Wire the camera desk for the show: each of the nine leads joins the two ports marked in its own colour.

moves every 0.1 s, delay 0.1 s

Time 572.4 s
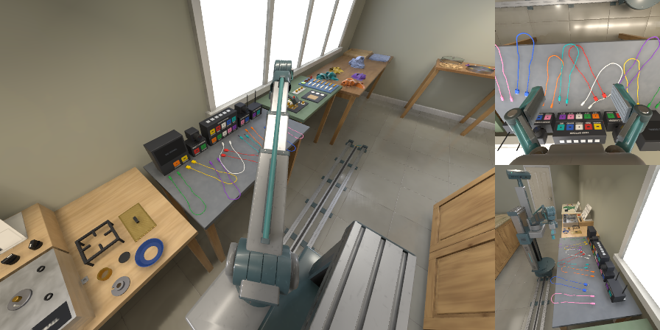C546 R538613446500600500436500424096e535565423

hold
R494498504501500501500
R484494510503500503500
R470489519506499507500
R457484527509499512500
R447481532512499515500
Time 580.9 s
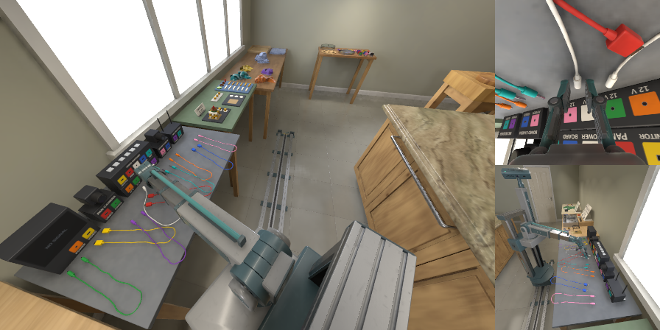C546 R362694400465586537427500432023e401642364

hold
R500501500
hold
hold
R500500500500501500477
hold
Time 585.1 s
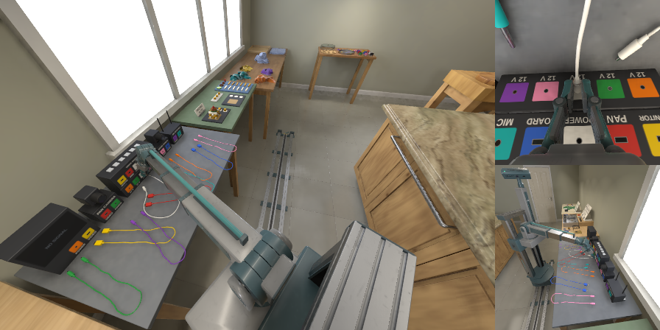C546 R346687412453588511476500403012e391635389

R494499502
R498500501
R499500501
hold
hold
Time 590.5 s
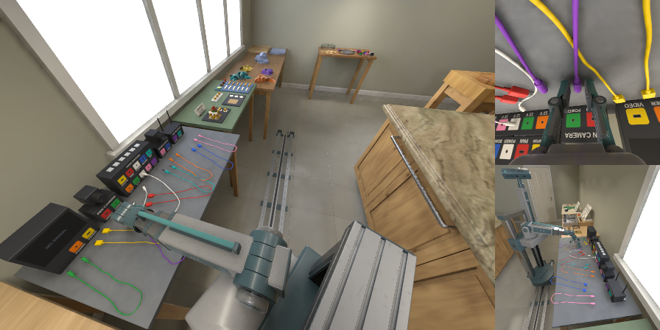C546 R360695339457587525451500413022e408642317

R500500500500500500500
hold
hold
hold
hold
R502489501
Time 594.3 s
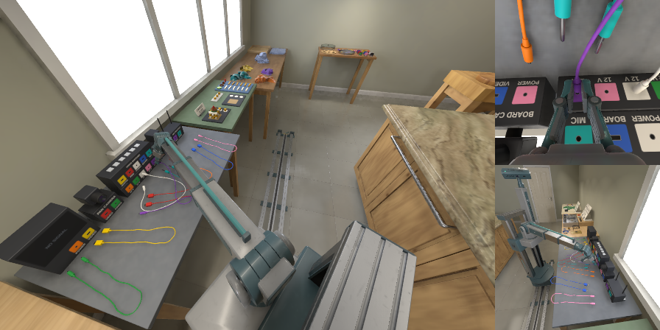C546 R357687438452587511476499403011e400636412

R488500504
R488499503
R487500503
R486500504
R486500504
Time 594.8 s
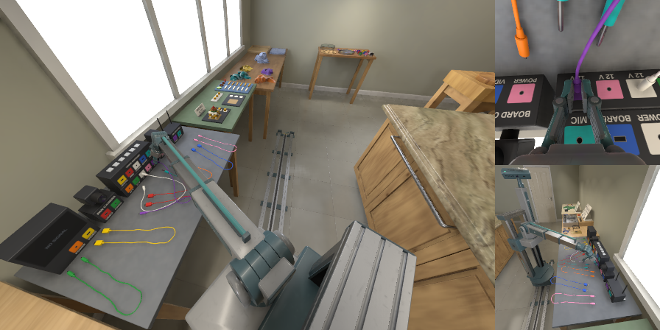C546 R354687439453588511476499403011e396635414

hold
R490500503
R494500502
R499500501
R499500500
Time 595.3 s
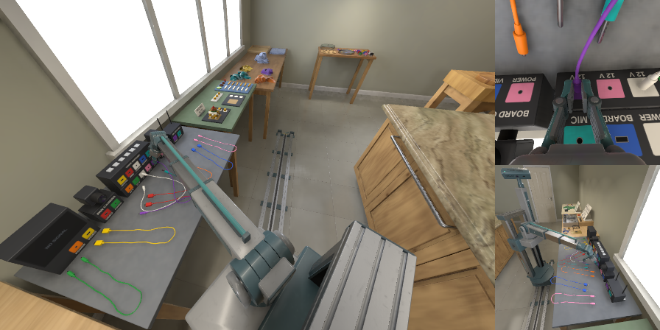C546 R353687439453588511476499403011e396635414

R499500500
hold
hold
R500500500500500500500
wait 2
R499500500
R499500500500500500511
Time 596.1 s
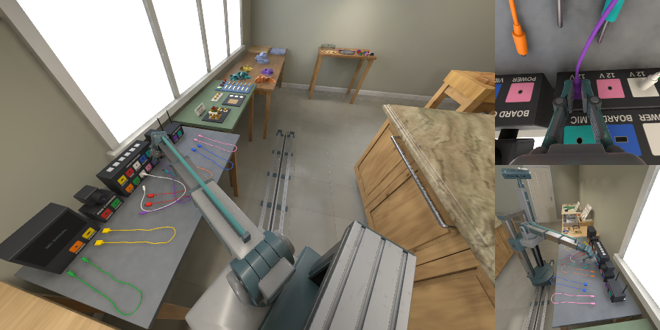C546 R354687439452587511476499403011e397635413

hold
hold
hold
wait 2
R502497499501500501500
R506489497
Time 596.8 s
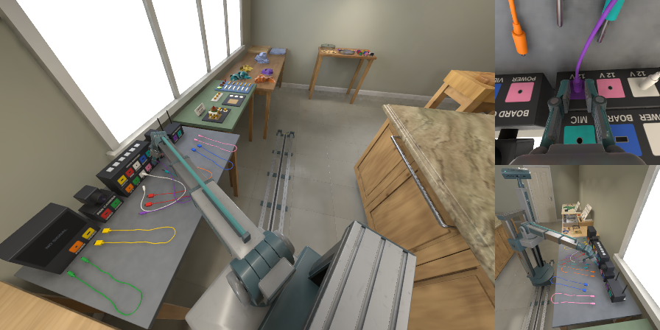C546 R353687439452587511476499403023e397635413

R510481491500501501500
R513476479500503500500
R513477465500507500500
R509484450500513500500
R504493440500518500500
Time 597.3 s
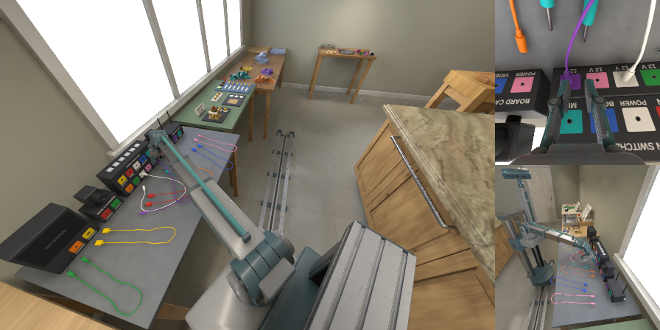C546 R358678429452587515469500405023e401628402

R500500436500521500500
R498503435500523500500
R497504436500523500500
R497504436500523500500
R497505437500521499500
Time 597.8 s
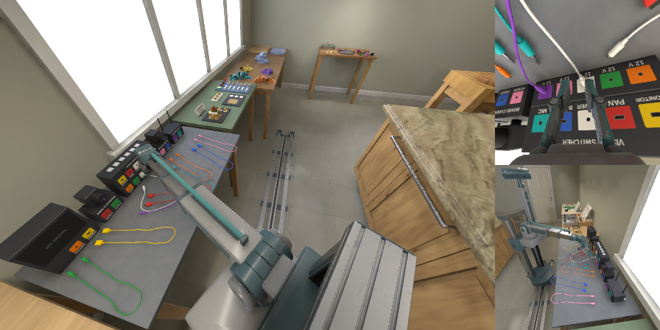C546 R357679403459587529442500419023e400629371

R497507442500518500500
R497509455500512500500
R497510470500507500500
R497507485
hold
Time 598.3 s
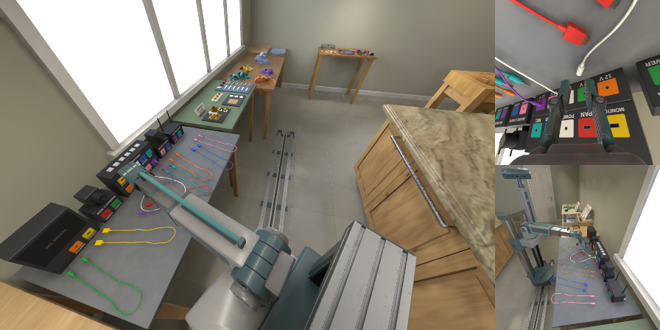C546 R356682386465587536429500430023e397632352

hold
R500501500
hold
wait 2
R495507503500508500500
R490514506500514500500
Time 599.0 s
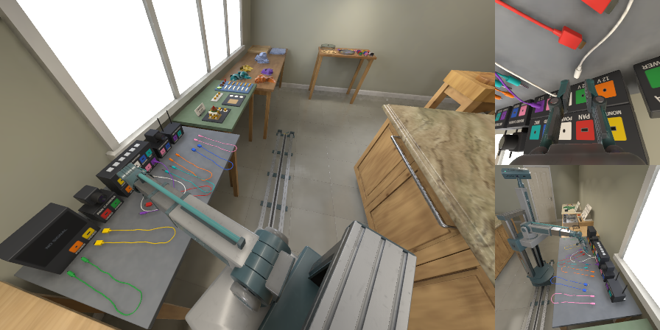C546 R356683386466587536428500431023e396632352

R486523510500519500500
R485527512500518500500
R487526513500513500500
R490524511
R494516508
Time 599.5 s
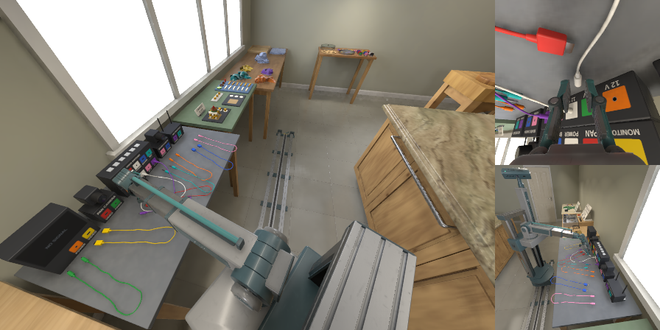C546 R351693390474587542415500448023e387641353

hold
hold
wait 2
R501500500500500500477
hold
hold
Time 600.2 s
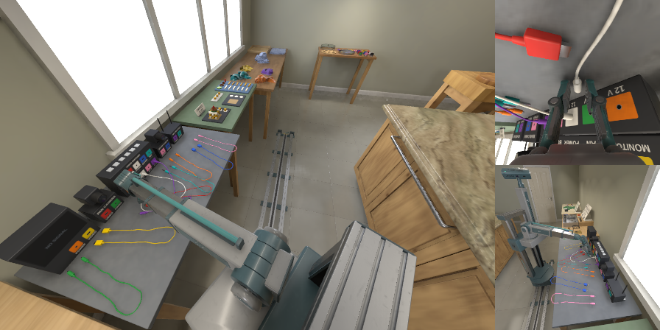C546 R350695391474587543414500448021e386642354

R500500500
hold
hold
R502494500
R507483500
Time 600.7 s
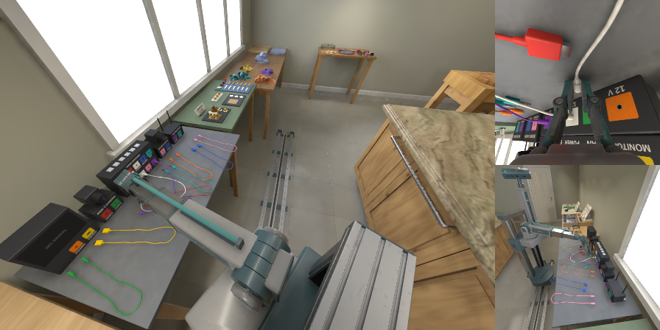C546 R350695391474587543414500448011e386642354

R511472501500496500500
R512466504500489501500
R511467508500482501500
R509472511500477500500
R507476512500475500500
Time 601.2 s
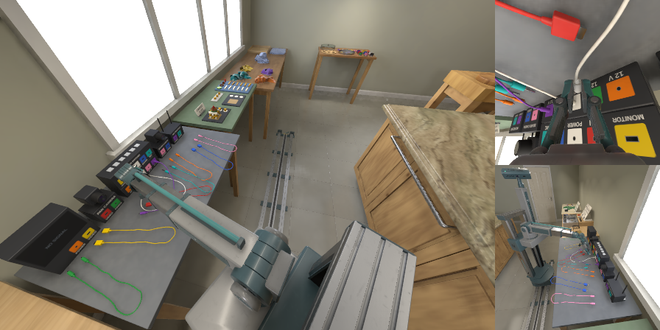C546 R354684393469587539421500438011e394632358

R506480513500475500500
R506481514500475500500
R505482515500475500500
R505483516500474500500
R505482517500474501500
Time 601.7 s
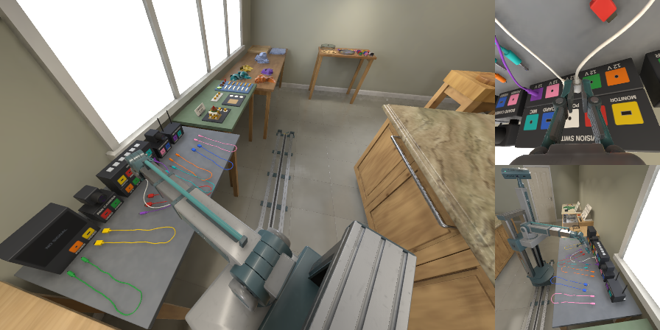C546 R357676398458587526448500415011e401625369

R504480520500476501500
R501478525500480500500
R495480527501485500500
R486487524
R484494517
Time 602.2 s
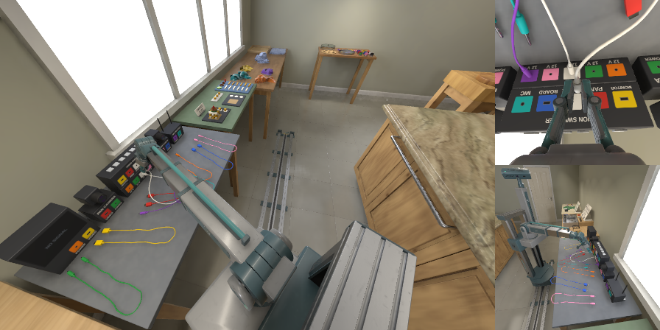C546 R357668407452587512475500403011e402619384

R488499509500499500500
hold
hold
hold
R495502501
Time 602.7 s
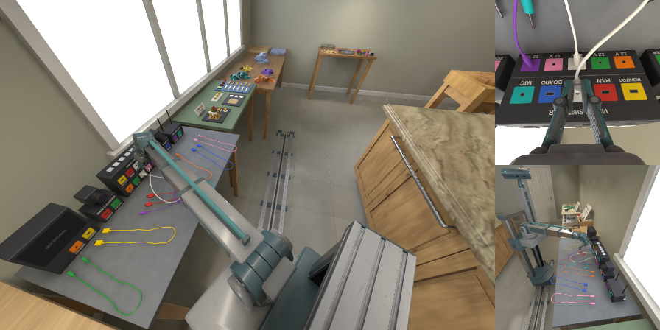C546 R353667410451587512477500403011e399618386

R491504503
R487504504
R487502504
R487500503
R488500503
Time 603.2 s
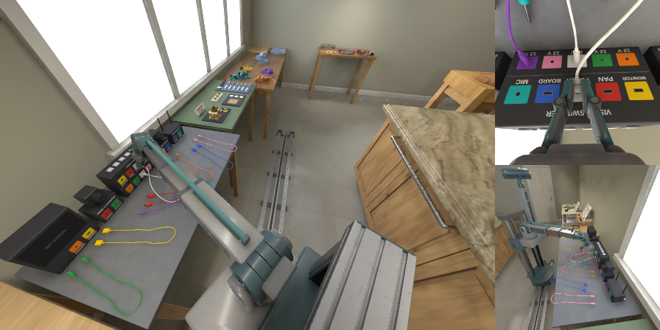C546 R349668412452587512476500403011e395619388

R487500503500501500500
R486500503
R485501504
R485501504
hold
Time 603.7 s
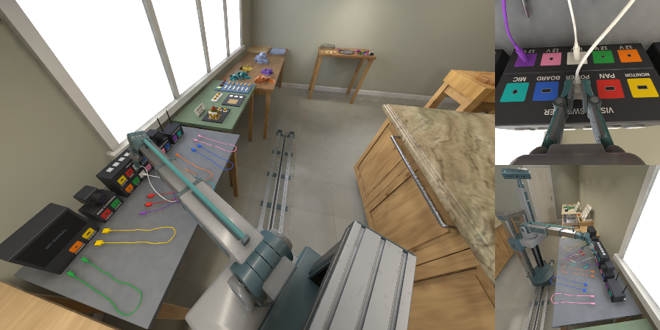C546 R346668412454588511476500403012e391619389

hold
R493500502
R497500501
R498500500
R498500500
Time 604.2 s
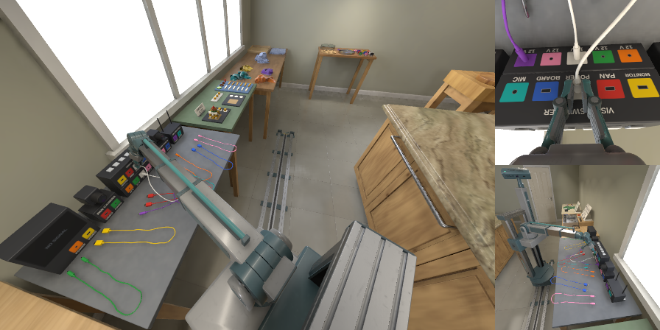C546 R347668412453587512476500403011e392619389

hold
hold
R500500500500500500500
hold
hold
R499500500
R499500500500500500511
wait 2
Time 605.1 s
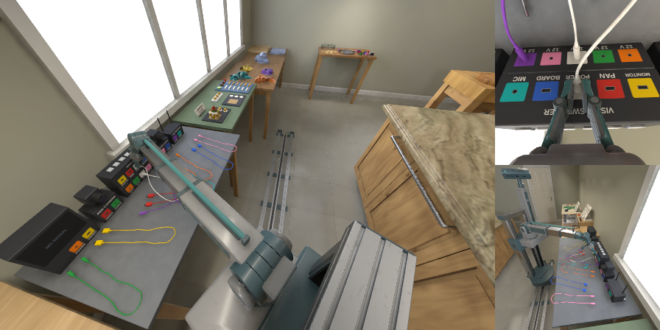C546 R347668412453587512476500403013e392619388

hold
hold
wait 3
R501497499500500501500
R506489497
R514482490500498501500
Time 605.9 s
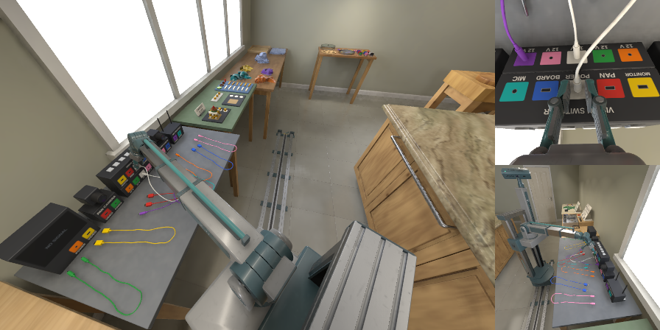C546 R347667412452587512476500403023e393618388

R523482477500496500500
R529489462500492500500
R530503449500486500500
R530515440500482500500
R528523437500478500500
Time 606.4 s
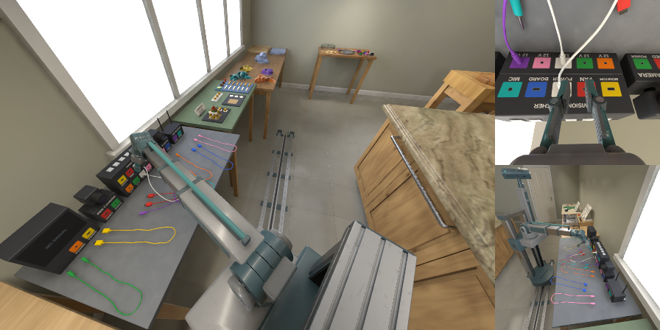C546 R358664397451587506488500401023e404616377

R528525435500476500500
R528526435500475500500
R528527435499476500500
R527527436499478500500
R524527441499481500500
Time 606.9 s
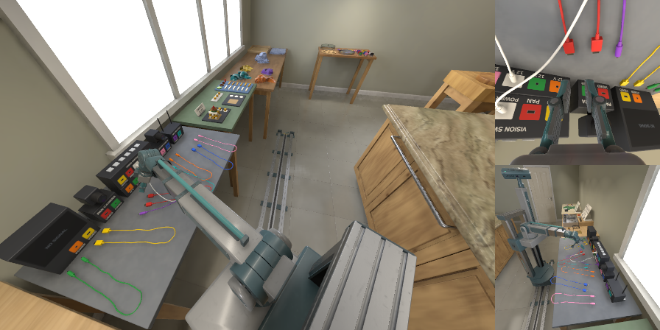C546 R369675371451587489521500402023e416625361

R518526451500485500500
R512522465
R506514480500495500500
hold
hold
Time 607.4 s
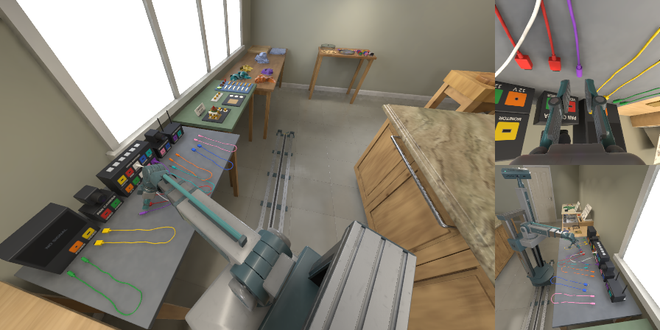C546 R374683357453587483535500406023e420632351

hold
hold
R495508498
R490516496
R485525494
R483529494
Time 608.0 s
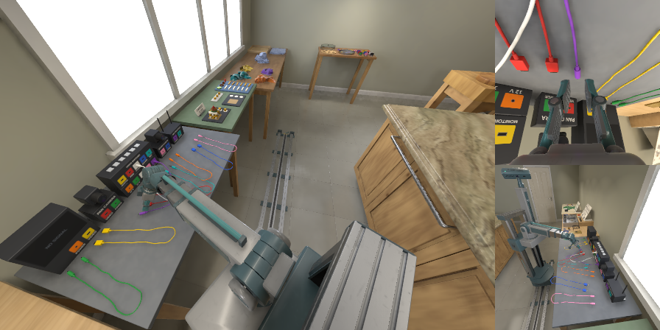C546 R372686356453587483535500406023e418635350

R485527495
R488521496
R493513497
hold
hold
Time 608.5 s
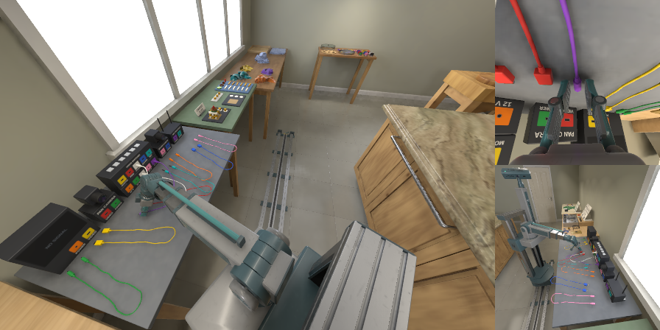C546 R367695354453587483535500406023e414642349

hold
hold
R500500500500500500477
hold
hold
hold
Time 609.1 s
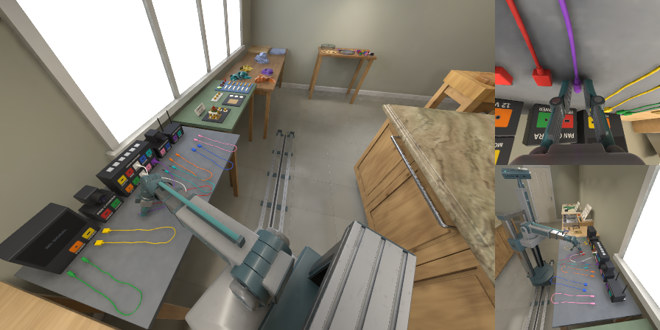C546 R367695354453587483535500406012e414642349

hold
hold
R501493500
R503482501
R505467509500501500500
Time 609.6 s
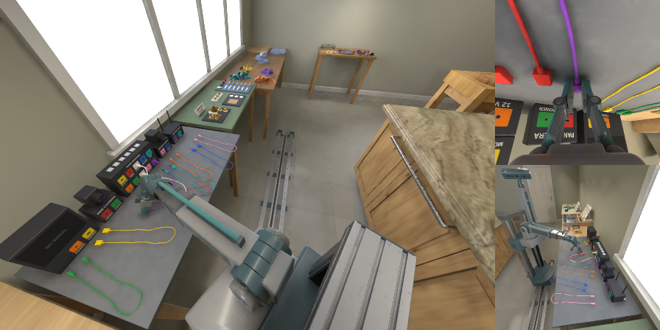C546 R367693354453587483535500406011e414640349

R507455522500502500500
R508452537499504500500
R508456551500505500500
R508464561500507500500
R509473567500508500500
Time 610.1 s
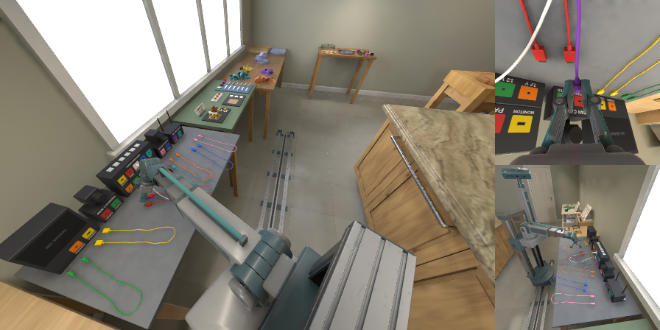C546 R370676369452587485530500405011e416626361

R511482570500508500500
R513490571500508500500
R514496572500509500500
R515499572501509500500
R515500573501510499500
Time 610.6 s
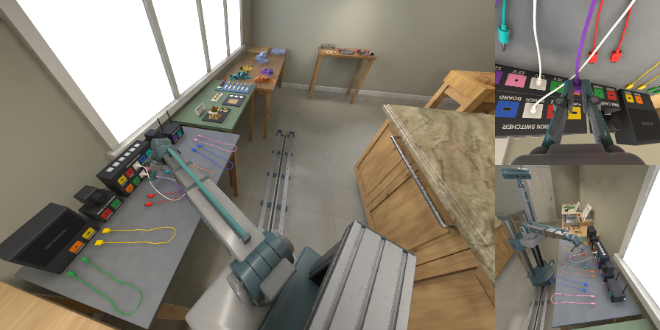C546 R375671397451586490518499402011e420622384

R515500573501510499500
R515500573500510500500
R515500572500510500500
R515500572500510500500
R515500573501510500500
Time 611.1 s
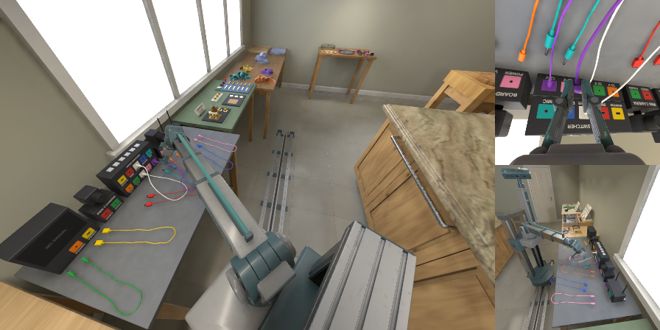C546 R381671427450587497505499400011e424622408

R515501573501510500500
R516501573501510500500
R516501572500510500500
R515501572500510500500
R511503572500509500500
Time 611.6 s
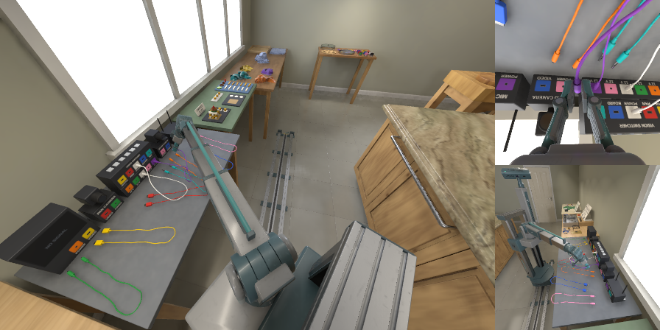C546 R387671457450587504491499400011e428622432

R507508573500509500500
R499514571500508500500
R491522569501508500500
R482527564501507499500
R475530561501505499500
